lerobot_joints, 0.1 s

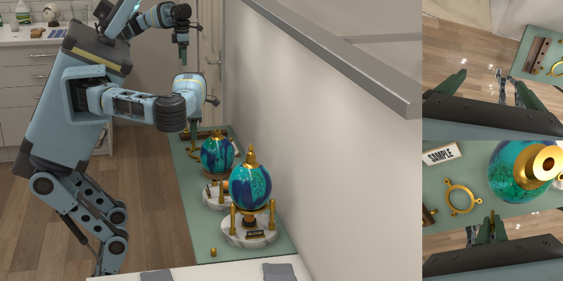R joints 119 50 -90 126 92 -90 76, 407 -200 929, 0 0 -100, -1 -100 0, 11. L joints 141 63 -90 112 -72 105 -128, 435 319 1079, 0 0 -100, 0 -100 0, 110. Torso joints 397. Base. Camera 176 -1940 1694, 15 90 -41, 99 -17 -1
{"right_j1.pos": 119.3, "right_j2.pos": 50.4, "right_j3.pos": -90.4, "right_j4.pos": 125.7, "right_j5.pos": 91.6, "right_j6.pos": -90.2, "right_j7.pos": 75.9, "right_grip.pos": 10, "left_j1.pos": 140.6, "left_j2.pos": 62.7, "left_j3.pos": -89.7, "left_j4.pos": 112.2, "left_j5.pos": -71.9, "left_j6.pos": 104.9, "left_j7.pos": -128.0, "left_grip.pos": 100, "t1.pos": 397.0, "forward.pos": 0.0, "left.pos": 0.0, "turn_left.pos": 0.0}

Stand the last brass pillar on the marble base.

{"right_j1.pos": 119.5, "right_j2.pos": 60.6, "right_j3.pos": -90.0, "right_j4.pos": 129.8, "right_j5.pos": 92.1, "right_j6.pos": -91.0, "right_j7.pos": 69.7, "right_grip.pos": 0, "left_j1.pos": 140.7, "left_j2.pos": 62.6, "left_j3.pos": -89.7, "left_j4.pos": 112.2, "left_j5.pos": -71.9, "left_j6.pos": 105.0, "left_j7.pos": -128.0, "left_grip.pos": 100, "t1.pos": 396.1, "forward.pos": -0.1, "left.pos": -0.1, "turn_left.pos": 0.0}
